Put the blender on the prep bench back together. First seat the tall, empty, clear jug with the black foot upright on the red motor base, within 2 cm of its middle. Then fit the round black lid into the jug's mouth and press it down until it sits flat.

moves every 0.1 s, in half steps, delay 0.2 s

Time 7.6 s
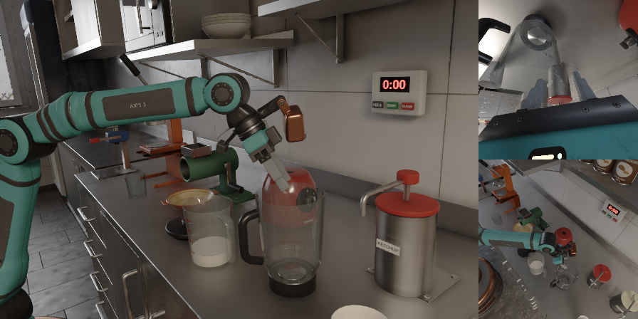C514 R522567430548586486518505598055

R506522500
R516544497
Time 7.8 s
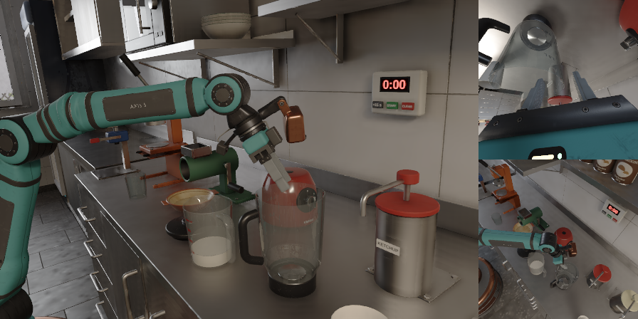C514 R522568430548586486518505598055

R525560498
R525558498
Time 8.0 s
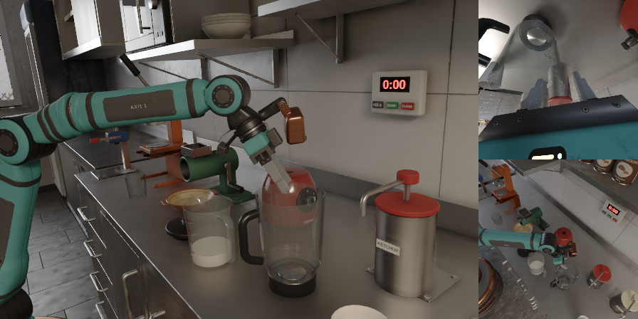C514 R523570430549586486518505598055

R519544499
R510526498
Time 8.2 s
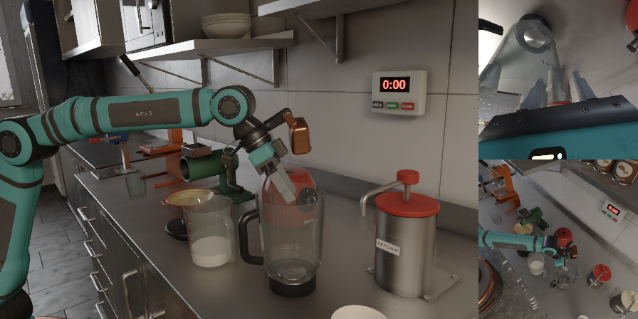C514 R525575430548586486518505598055

R504510498
hold
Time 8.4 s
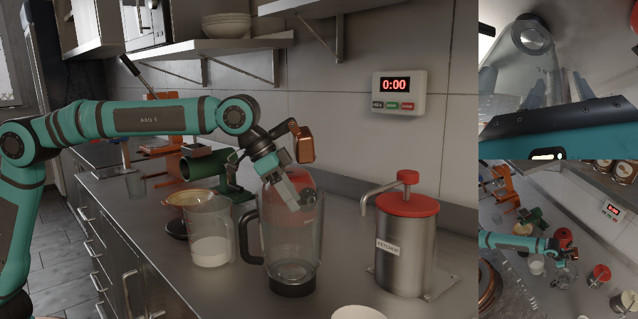C514 R527580430548586486518505598055

R498498501
hold
